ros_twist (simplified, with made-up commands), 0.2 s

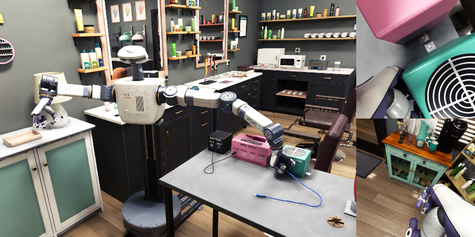R 600 -219 303, 1 40 -92, 89 -42 -17, 12, tips 18 28 106, 18 67 108, 6 43 74, -10 40 66, -21 39 59. L 304 889 37, 15 77 -62, 20 59 79, 13, tips 17 -27 106, 18 -67 107, 6 -44 73, -10 -40 65, -22 -39 57. Camera 1487 656 693, -91 -26 -32, -26 97 -3

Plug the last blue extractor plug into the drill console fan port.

right_twist: {linear: {x: 0.000, y: 0.000, z: 0.000}, angular: {x: 0.00, y: 0.00, z: 0.00}}
right_gripper: {position: 0.013}
right_thumb: {thumb_x: 0.000, thumb_y: 0.000, thumb_z: 0.000}
right_index: {index_x: 0.000, index_y: 0.000, index_z: 0.000}
right_middle: {middle_x: 0.000, middle_y: 0.000, middle_z: 0.000}
right_ring: {ring_x: 0.000, ring_y: 0.000, ring_z: 0.000}
right_little: {little_x: 0.000, little_y: 0.000, little_z: 0.000}
left_twist: {linear: {x: 0.005, y: -0.016, z: 0.009}, angular: {x: -0.04, y: -0.02, z: 0.04}}
left_gripper: {position: 0.013}
left_thumb: {thumb_x: 0.000, thumb_y: 0.000, thumb_z: 0.000}
left_index: {index_x: 0.000, index_y: 0.000, index_z: 0.000}
left_middle: {middle_x: 0.000, middle_y: 0.000, middle_z: 0.000}
left_ring: {ring_x: 0.000, ring_y: 0.000, ring_z: 0.000}
left_little: {little_x: 0.004, little_y: 0.001, little_z: 0.008}
